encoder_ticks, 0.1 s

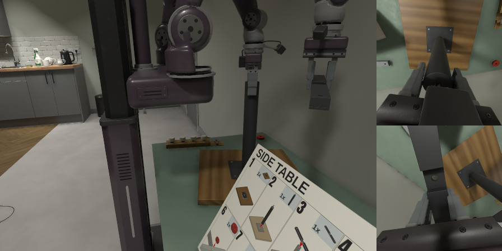R joints 10 13 23 106 0 39 -61, 405 -247 368, -2 0 -100, -78 62 2, 34. L joints -46 15 26 107 0 31 -157, 301 -60 332, 0 0 -100, 40 92 0, 56. Torso joints 716. Base. Camera -65 -804 478, 17 93 -32, 98 -19 -4
2156,2196,2306,3252,2050,2496,1351,34,1523,2224,2343,3268,2045,2401,260,56,716,0,0,2048

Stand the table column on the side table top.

2155,2195,2305,3252,2046,2500,1356,24,1526,2221,2345,3269,2053,2400,586,56,716,0,0,2048
